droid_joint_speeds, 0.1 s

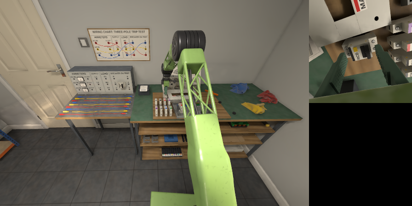R joints -9 47 82 0 51 95, 972 145 86, 0 0 -100, -100 -7 0, 59. Torso joints 581. Base. Head 3 38. Camera 26 200 694, 78 4 -62, 6 -100 0

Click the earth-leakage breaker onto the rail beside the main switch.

[-0.01, 0.07, 0.02, 0.00, -0.07, -0.08, 0.44, 0.001, 0.000, 0.000, 0.00, 0.00, 0.00]
